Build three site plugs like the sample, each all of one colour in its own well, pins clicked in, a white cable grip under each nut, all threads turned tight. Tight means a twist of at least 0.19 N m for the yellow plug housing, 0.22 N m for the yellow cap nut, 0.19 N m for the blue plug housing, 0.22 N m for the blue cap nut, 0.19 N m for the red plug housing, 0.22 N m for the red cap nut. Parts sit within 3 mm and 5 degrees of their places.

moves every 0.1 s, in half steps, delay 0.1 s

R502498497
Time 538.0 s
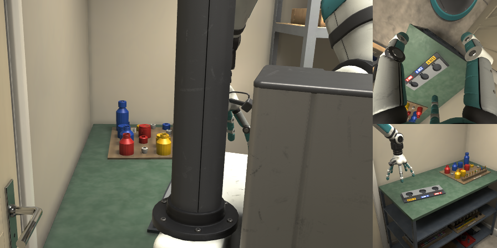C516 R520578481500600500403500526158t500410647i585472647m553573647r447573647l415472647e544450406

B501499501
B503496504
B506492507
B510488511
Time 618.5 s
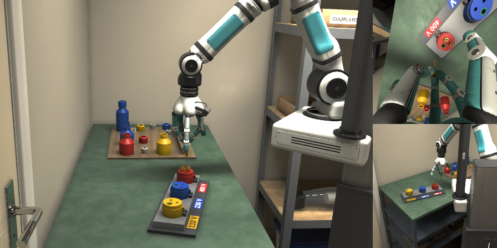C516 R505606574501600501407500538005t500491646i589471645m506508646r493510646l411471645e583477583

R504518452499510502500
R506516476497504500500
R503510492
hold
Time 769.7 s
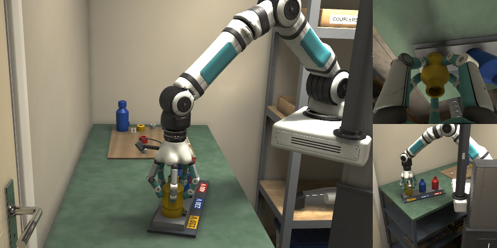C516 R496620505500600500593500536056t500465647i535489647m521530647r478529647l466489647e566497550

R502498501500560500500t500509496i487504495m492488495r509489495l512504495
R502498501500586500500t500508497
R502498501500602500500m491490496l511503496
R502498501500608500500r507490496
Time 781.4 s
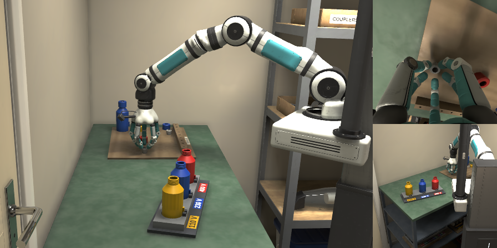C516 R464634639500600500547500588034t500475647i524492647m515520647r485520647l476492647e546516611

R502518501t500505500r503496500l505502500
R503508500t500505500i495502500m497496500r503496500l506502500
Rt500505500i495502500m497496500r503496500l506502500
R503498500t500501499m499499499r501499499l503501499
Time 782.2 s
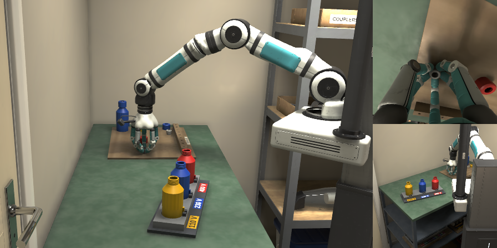C516 R464637639500600500547500588021t500482646i517494646m511515646r489515646l483495647e545519612

Ri480507487r513482487
R503494500t500514492
R504480498500494500500
R508464493500486500500
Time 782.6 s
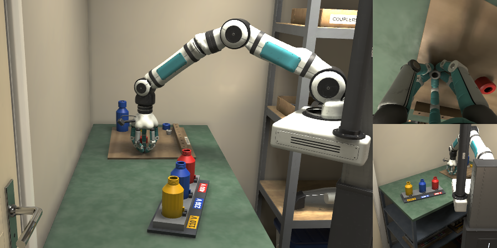C516 R464637639500600500546500589020t500483646i517494646m511515646r489515646l483495646e545519612

R519442472500470500500
R532428449500454500500
R536436440500438500500
R536456444500426500500
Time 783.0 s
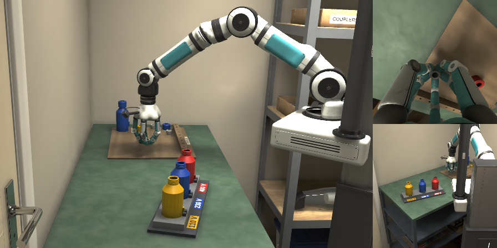C516 R468625631500600500522500598020t500483646i517494646m511515646r489515646l483495646e550509608

R533468447500422500500
R533470444498422499500
R536470440498420499500
R539472437500420500500
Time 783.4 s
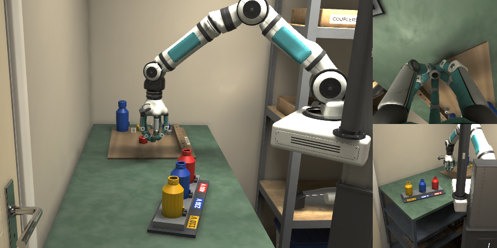C516 R474618619500600500465500594020t500483646i517494646m511515646r489515646l483495646e556498601

R540472435500420500500
R541474433500422500500
R540474432500422500500i480508487m487483487
R541474431500420500500
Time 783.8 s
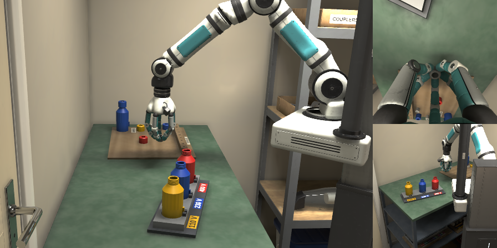C516 R482613605499600500419499559020t500483646i517494646m511515646r489515646l483495646e563490595

R541474431500420497500
R543474432500420497500
R543474432500420500500
R541476433500422500500
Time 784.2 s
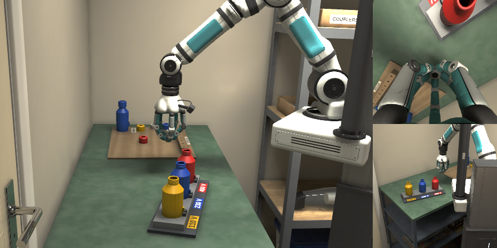C516 R490608590500600500400500504020t500483646i517494646m511515646r489515646l483495646e571484588

R540478435498422499500
R538480438498422499500
R535482441500422500500
R533484444500428500500
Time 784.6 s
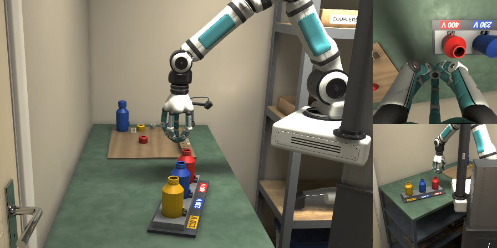C516 R498603576499600500414500448020t500483646i517494646m511515646r489515646l483495646e578479583

R534490446500448500500
R534496446500470500500
R526504460498482499500
R514508478498488499500
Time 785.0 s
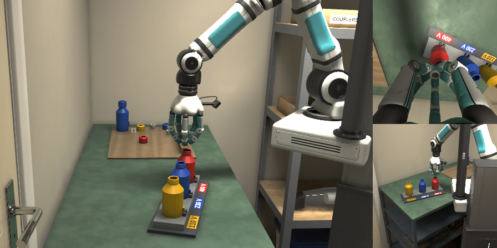C516 R504602564499600501436500423020t500483646i517494646m511515646r489515646l483495646e583476579

R506506492500494500500
hold
hold
hold
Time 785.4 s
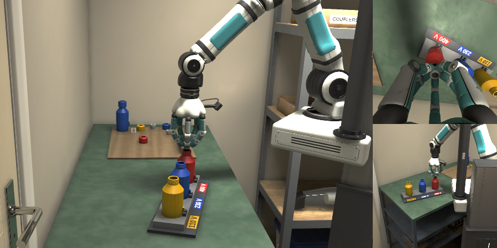C516 R505603562500600500440500420020t500483646i517494646m511515646r489515646l483495646e583477578

hold
R502500501
R502506501
R502510504499500502500
R502510504
R502510501i480509486m486483487r512481486l520508486
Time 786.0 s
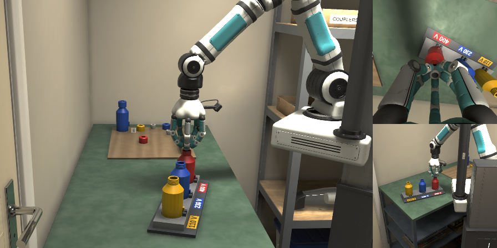C516 R505605562499600500440500420020t500483646i517494646m511515646r489515646l483495646e583477578

R503510500
R503510500
R502510501
hold
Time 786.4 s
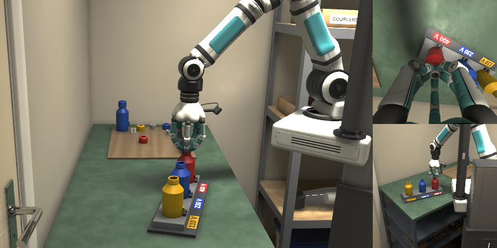C516 R505607562499600500440499420020t500483646i517495646m510516646r488515646l483495646e581478578

hold
Ri480507487m488482487r514482487l521508487
hold
Rt500510495i485505491m491486491r511486491l516506491
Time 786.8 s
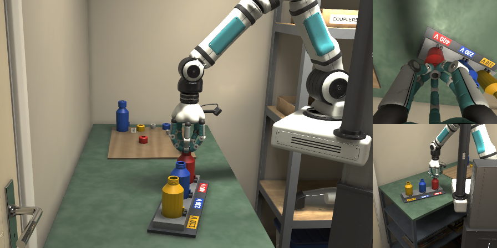C516 R505608562499600500440499420020t500483646i517495646m510515646r489515646l483495646e581478578

Rt500504498i495502497m497495497r504495497l506502497
Rt500499500i500501500m500501500r499500500l500500499
R502498501i500501500l499500500
Rt500499500i500500499m500501500r499500500
Ri501500500r500500499l499500500
Rt500497499i502499499m501502499r499502499l498499499
Rt500496499i504499499m502504499r497504499l496499499
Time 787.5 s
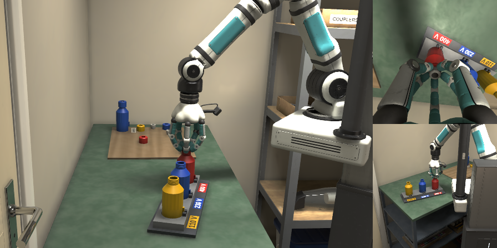C516 R505608562499600500440499420025t500480646i519494646m511517646r487516646l481494646e581478578

Rm502503500
Rt500498500r499502500
R504498501t500499501i502499501m501500501r500501501l498499501
R504496501t500499501m501500501
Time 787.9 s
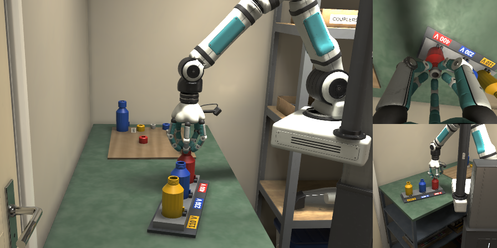C516 R505608562499600500440499420032t500477645i523493645m513520646r485520646l477493646e581478578

R503482502t500499501
R499466507m501500500
R487456533t500499500
R475456564t500498500i502499500m502501500r499502500l498499500
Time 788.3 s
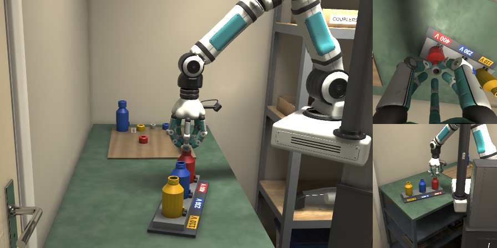C516 R505603563499600500440499420034t500475646i524493646m514520647r485520646l476492646e583477578

R461474593t500494500i505498500m503504500r497504500l495498500
R456498610500498500500t500494500i506498500m503505500r497505500l494498500
R451516616
R454522616
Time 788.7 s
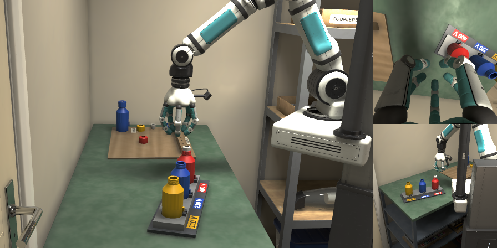C516 R496600584499600499440499420044t500470646i528491646m517524646r483524646l472491646e581477584

R455526614503498500500m501501500
R455526614
R453528613502498501500
R453528613
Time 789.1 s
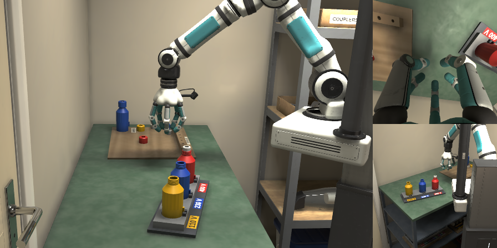C516 R486606608500600500441500419046t500469646i530491646m518525647r482525647l470490646e571484593

R453528613502498501500
R453528613
R453528613502498501500
R455528614
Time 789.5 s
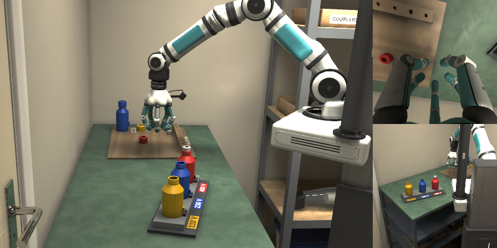C516 R476612632500600500442500418046t500469646i530491646m518525647r482525647l470490646e560495605

R456530613
R454532611500498500500
R456536605
R461542596
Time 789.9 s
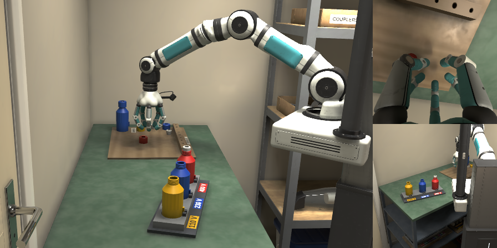C516 R466619656501600499444500417046t500469646i530491646m518525647r482525647l470490646e552511617

R469544577
R477542556
R488532531
R497522513
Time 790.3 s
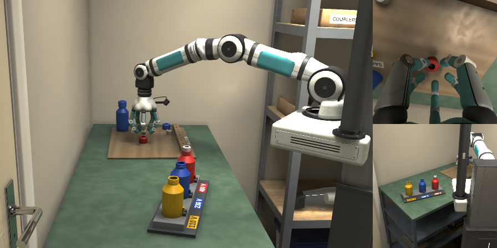C516 R460629672501600499444500417046t500469646i530491646m518525647r482525647l470490646e546533626

R500510503
hold
hold
hold
hold
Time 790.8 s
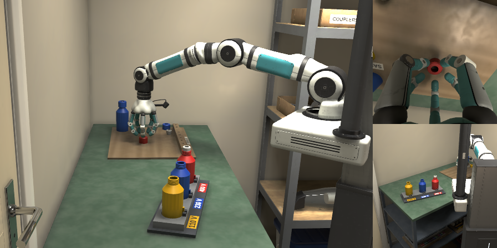C516 R459631672500600500444500417046t500469646i530491646m518525647r482525647l470490646e545537627

R503514500
R503528500t500501500i499500500m499499500r501499500l501501500
R503532500500498500500t500505500i496501500m497496500r503496500l505502500
R503522500t500508500i493502500m495493500l508503500
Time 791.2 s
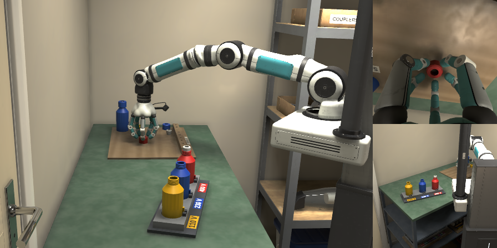C516 R459635672500600500444500417045t500469646i529491646m518525647r482525647l471490646e545539627

R504512501t500505500i491503500m497496500r503496500l505501500
Rt500505500i496501500m497496500r503496500l505501500
R503500500t500503498i497501498m497495497r503496498l505502498
R503500500t500511494i486505492m490485491r510486491l517506491
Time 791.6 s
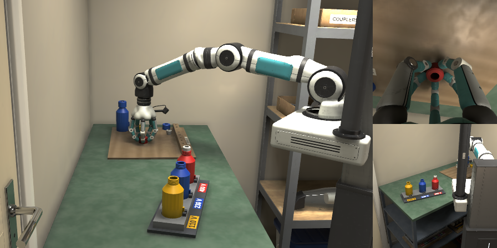C516 R459637672500600500444500417036t500475647i524492647m515521647r485522647l475492647e544541627

Rt500519490i476508485m484477484r515478485l526509484
Rt500521489i473509483m482476482r517477483l528509482
hold
Rr516477483
R503494500
R504482498500498500500
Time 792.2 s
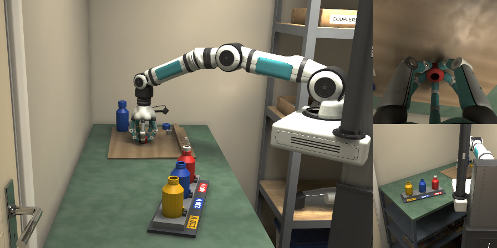C516 R459638672500600500444500417033t500476646i523492645m514520646r486520646l477493646e544541627

R506464492500494500500
R516444469500484500500
R528430441500474500500
R540430415500456500500
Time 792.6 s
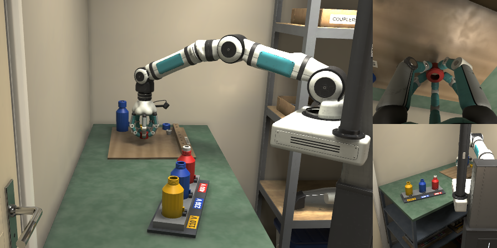C516 R461629668500600500451500413033t500476646i523492645m514520646r486520646l477493646e546533625

R547442403500438500500
R549454394500432500500
R552462391498432499500
R553466389498434499500
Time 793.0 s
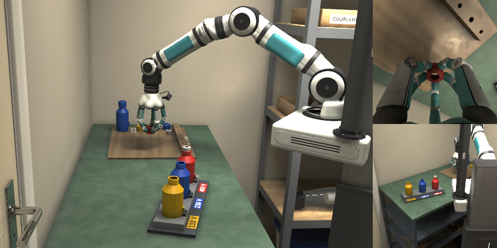C516 R470618647499600501493501400033t500476646i523492645m514520646r486520646l477493646e553508615

R550468389498436499500
R550468389500438500500
R550468389500436500500
R553468389498436499500
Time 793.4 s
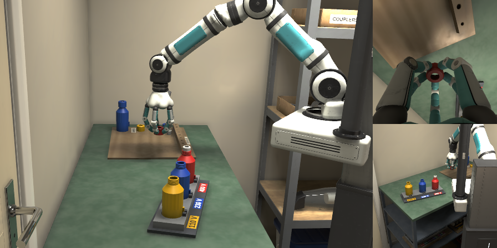C516 R480612623499600501539501408033t500476646i523492645m514520646r486520646l477493646e561493603

R553468389500436497500
R550468389498436499500
R550470389498438499500
R550470389498438499500
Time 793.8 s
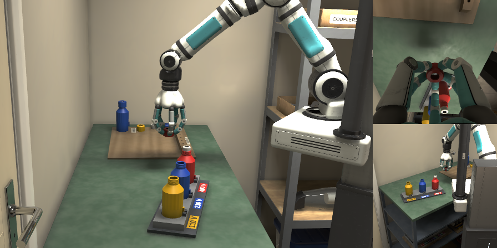C516 R490605598500600501577501437033t500476646i523492645m514520646r486520646l477493646e571483592

R550470389498438499500
R549474394498438499500
R547480400500440500500
R540488415500458500500
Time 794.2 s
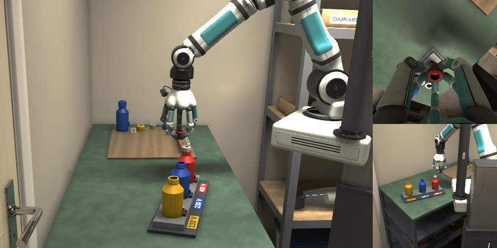C516 R500600575500600501597500478033t500476646i523492645m514520646r486520646l477493646e581477583

R531496433498478499500
R520506457498492499500
R512510479498496499500
R505508494
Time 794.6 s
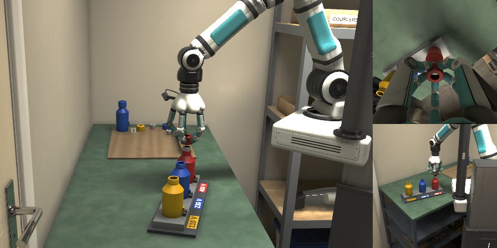C516 R505600562500600501600500493033t500476646i523492645m514520646r486520646l477493646e585476579

R503502500
hold
Rm483475482r515476483l527509483
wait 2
R502500501
R502506501
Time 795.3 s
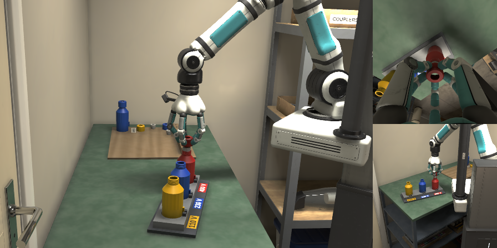C516 R505601562500600500600500494033t500476646i523492645m514520646r486520646l477492646e584476578

R503510502
R504510501
R503508500
R502508501
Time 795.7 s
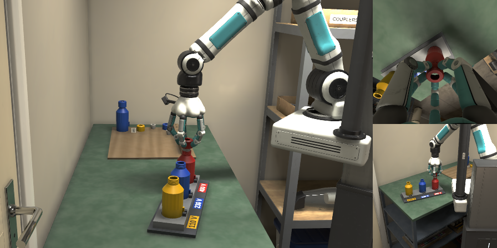C516 R505603562500600500600500494033t500476646i523492645m514520646r486520646l477492646e583477578

R502510501
R502510501
R503510500
R504510501
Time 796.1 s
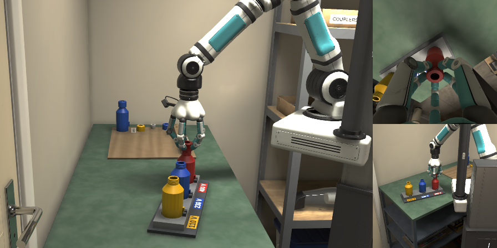C516 R505605562500600500600500494033t500476646i523492645m514520646r486520646l477492646e582477578

hold
hold
hold
R502500501498532499500t500519490i477509486m484477484r514478485l525509485
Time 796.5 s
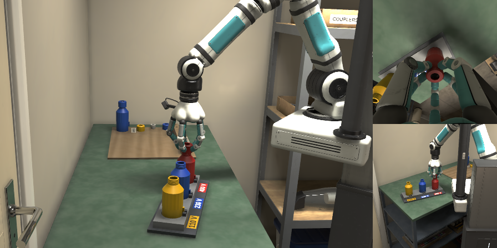C516 R505607562500600500600500494033t500476646i523492645m514520646r486520646l477492646e581478578

R502500501498566499500t500516491i480508488m486480487r512481488l522508487
R503500500500590500500t500515493i482507490m487482489r511483490l520507489
R503500500500602500500t500513494i484506492m489483490r510484491l518506491
R503502500500608500500t500512494i485506492m489484490r509485491l517506491
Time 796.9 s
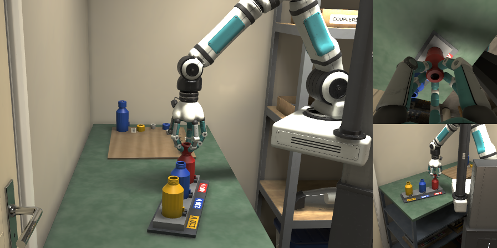C516 R505607562500600500585500448033t500476646i523492645m515520646r486520646l477493646e581478578

R502502501500610500500i485506493m489485491r508486492l516506492
R503502500500610500500i486506493m490486492
R503502500500610500500t500511495
R503502500500610500500r507487493l515505492
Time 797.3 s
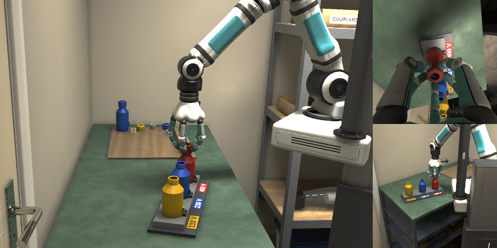C516 R505607562500600500522500403033t500476646i523492646m515520646r486520646l477493646e581478578

R502502501500610500500i487506493
R502500501499610502500m490487492l515505493
R503500500499610502500
R503502500500610500500
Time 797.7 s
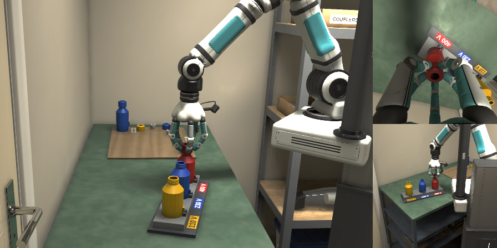C516 R505607562499600500446499416033t500476646i523492646m515520646r485520646l477492646e581478578

R502502501500610500500
R500500500500610500500
R500500500499610502500
R502502501499610502500
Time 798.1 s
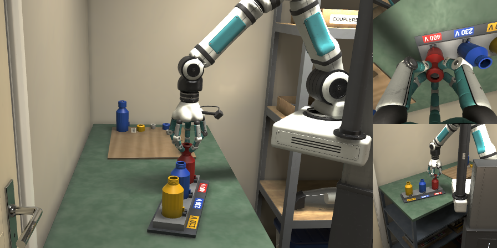C516 R505607562500600500402500480033t500476646i523492646m514520646r485520646l476492646e581478578

R502502501499610502500
R502500501500610500500
R502500501500610500500
R500502500500610500500
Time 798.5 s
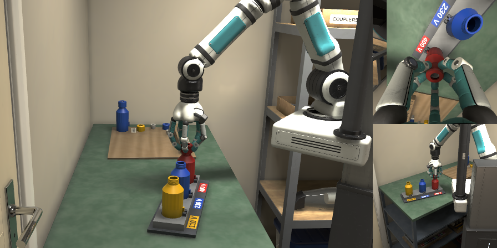C516 R505607562500600501417500556033t500476646i523492646m514520646r485520646l476492646e581478578

R502500501499610502500
R502500501499610502500
R502500501500610500500
R502500501500610500500i487505494
